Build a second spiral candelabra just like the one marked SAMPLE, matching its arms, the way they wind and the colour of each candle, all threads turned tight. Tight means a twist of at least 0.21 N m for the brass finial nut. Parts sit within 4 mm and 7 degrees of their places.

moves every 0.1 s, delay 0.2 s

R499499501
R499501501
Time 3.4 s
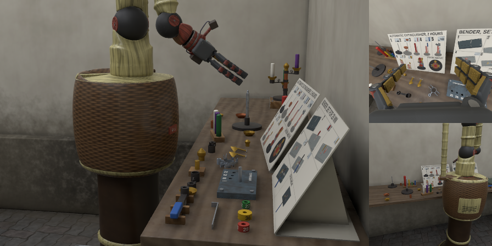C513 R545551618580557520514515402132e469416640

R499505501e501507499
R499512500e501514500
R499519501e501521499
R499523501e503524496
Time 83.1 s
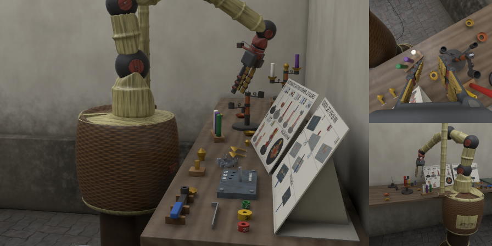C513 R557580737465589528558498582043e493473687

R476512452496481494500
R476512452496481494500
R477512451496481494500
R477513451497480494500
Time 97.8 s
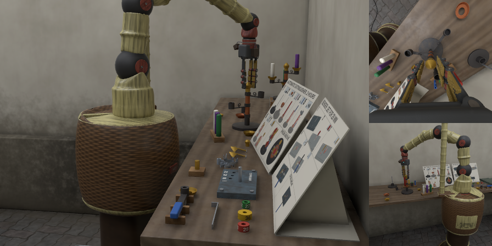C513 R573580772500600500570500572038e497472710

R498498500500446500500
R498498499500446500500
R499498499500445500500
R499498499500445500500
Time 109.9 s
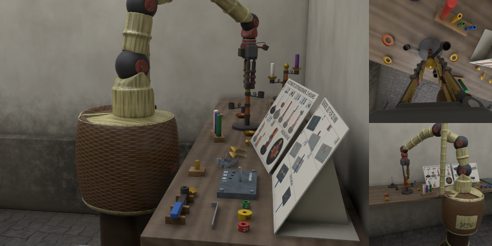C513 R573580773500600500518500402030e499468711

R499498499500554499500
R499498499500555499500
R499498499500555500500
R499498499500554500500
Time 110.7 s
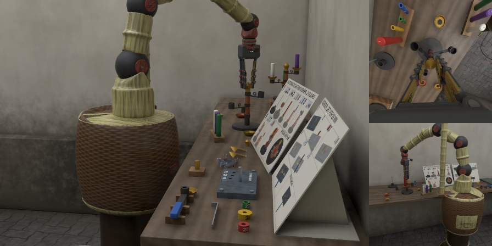C513 R573580773500600500404500471030e499467711

R498498499500554499500
R498498499500554499500
R498498499500555499500
R498498499500555499500
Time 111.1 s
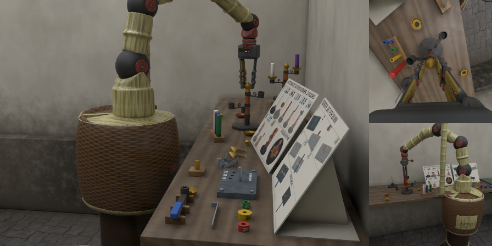C513 R573580773500600500417500555030e499467711

R498498499499554500500
R498498499499554500500
R498498499499554500500
R498498499499555499500
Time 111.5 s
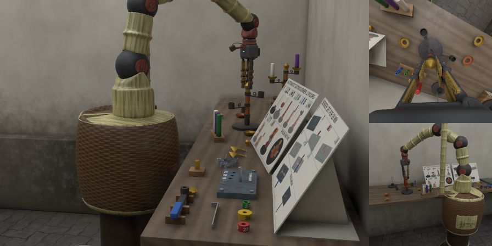C513 R573580772500600500480500598030e499467711

R498498499499555499500
R498498499499554500500
R498498499500554500500
R498498499500555500500
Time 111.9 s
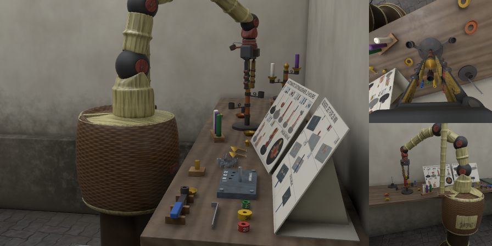C513 R573580772500600500547499589030e499467711

R499498499500555500500
R499498499500554500500
R499498499500554500500
R499498499500555500500
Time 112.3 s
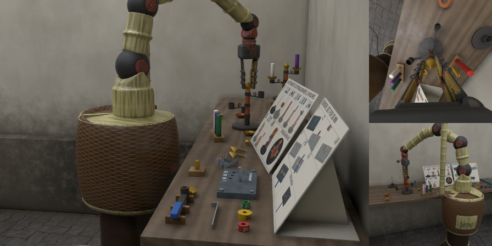C513 R573580772500600500595500530030e499466711

R499498499500551500500
R499498499500533500500
hold
hold
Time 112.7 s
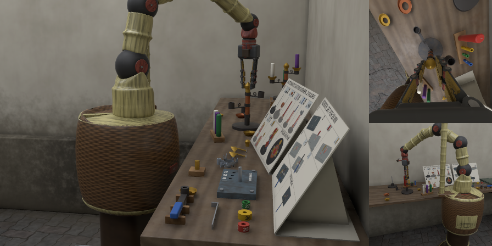C513 R573580772500600500585500447030e499466711

hold
R499498499500500500510
R499498499500500500508
hold
hold
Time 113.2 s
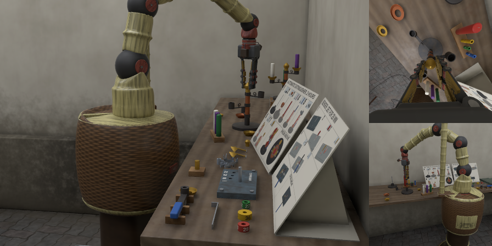C513 R573580772500600501578500437030e499466711

hold
hold
R498498500500488500500
R498498500500467500500
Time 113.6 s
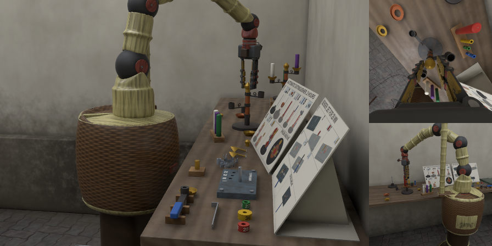C513 R573580772500600501578500438038e499466711

R498498500500452500500
R498498499500446500500
R498498499500445500500
R499498499500446500500
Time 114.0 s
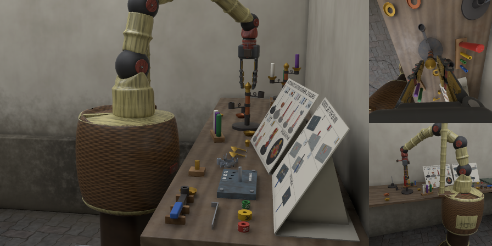C513 R573580772500600500598500482038e499466711

R499498500500446500500
R499499499500446500500
R498498499500445500500
R498498499500446500500
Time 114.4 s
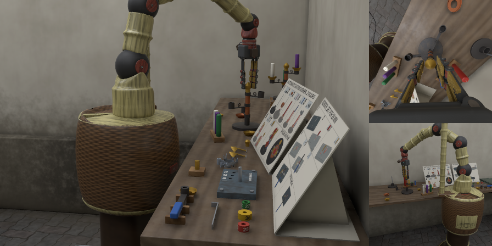C513 R573580772500600500588500548038e499466711

R498498500500446500500
R498499499500446501500
R499498499500445501500
R499498499500445500500
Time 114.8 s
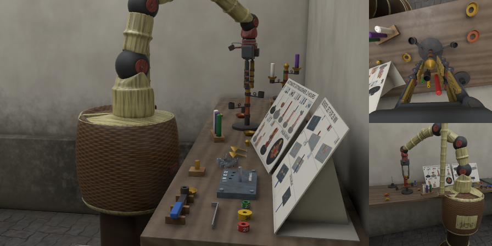C513 R573580772501600500519500598038e499466711

R499498499500446500500
R498498499500446500500
R498498500500446500500
R498498500500446500500
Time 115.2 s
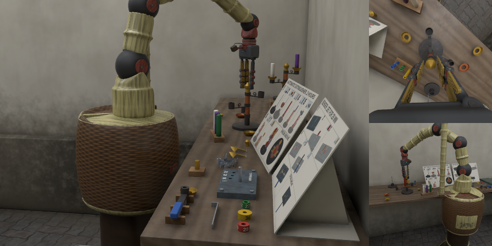C513 R573580772500600500444500583038e499466711

R499498500500446500500
R499498499500445500500
R499498499500445500500
R498498499500446500500
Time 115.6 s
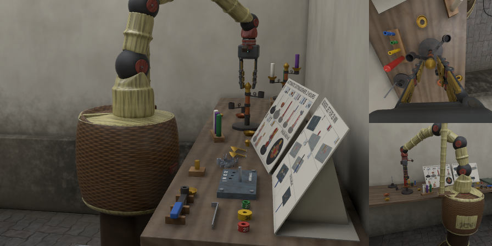C513 R573580772500600500404501529038e499466712

R498498500500446500500
R498498500500446500500
R499498500500446500500
R499498499500446500500
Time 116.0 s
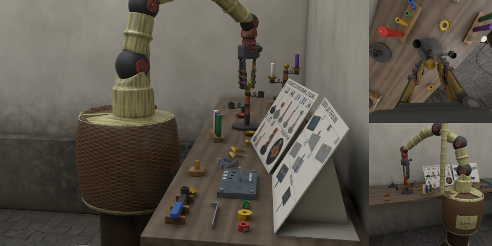C513 R573580772501600500417500445038e499466712

R499498499500445501500
R499498499501445501500
R499498500501446500500
R498498499500446500500
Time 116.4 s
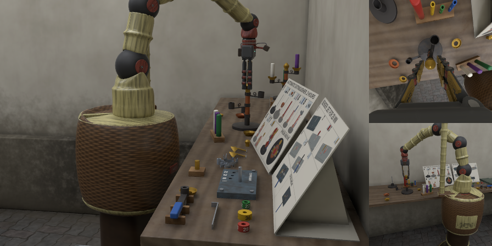C513 R573580772500600500480500402038e499466712

R497498500500457500500
R498499500500478500500
hold
Re499514499
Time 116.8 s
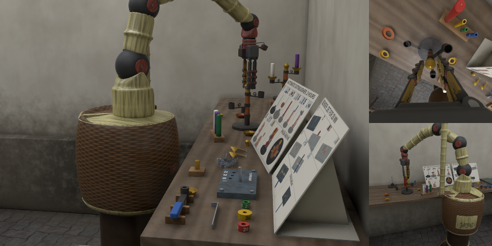C513 R573580773500600500545500411038e499466712

R499498499500500500481
hold
R498498499
hold
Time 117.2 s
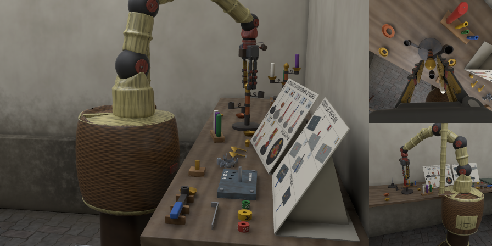C513 R573580772500600500547500412038e499466711

hold
hold
Re500511500
Re500511500
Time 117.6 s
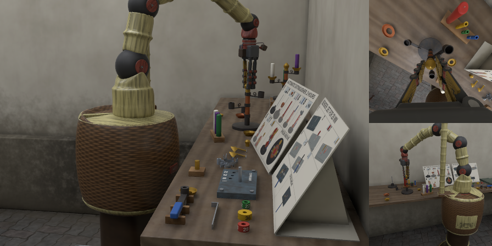C513 R573580773500600500547500412030e499466711

R498498499500512500500
R498498499500533499500
R498498499500548499500
R498498499500554500500
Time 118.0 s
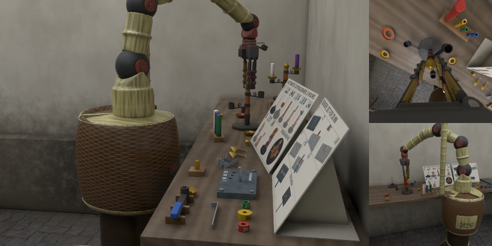C513 R573580773500600500536500407030e499468711

R498498499500555500500
R498498499500554500500
R498498499500554500500
R498498499500555500500
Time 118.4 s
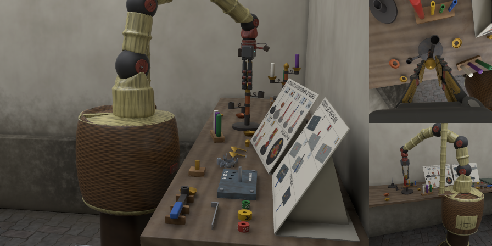C513 R573580773500600500461500408030e499467711

R498498499500555500500
R498498499500554500500
R498498499500554499500
R498498499499554499500
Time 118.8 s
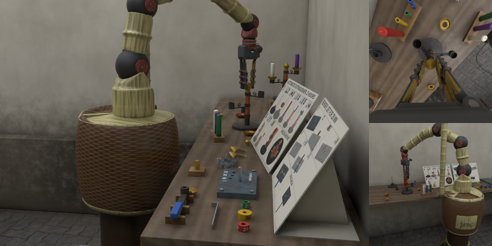C513 R573580772500600500407500462030e499467711

R498498499499555500500
R498498499500555500500
R498498499500554499500
R498498499500554499500
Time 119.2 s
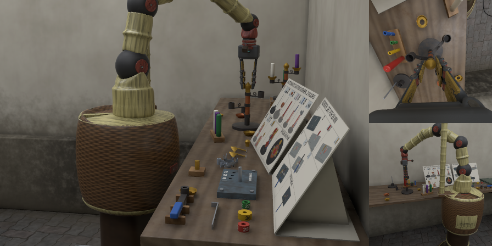C513 R573581772500600500408500539030e499467711

R498498499500555499500
R498498499500555499500
R499498499500554500500
R499498499499554500500
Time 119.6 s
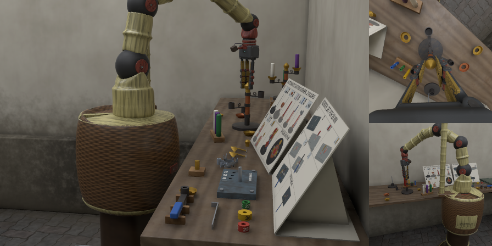C513 R573581772500600500462500592030e499467711

R499498499499554500500
R499498499499555500500
R499498499499555500500
R499498499499554500500
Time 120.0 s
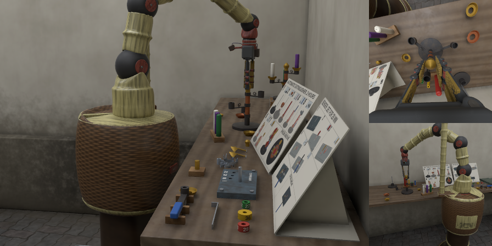C513 R573581772500600500537500593030e499467711

R499498499499554500500
R499498499499555500500
R499498499499555500500
R499498499499554500500
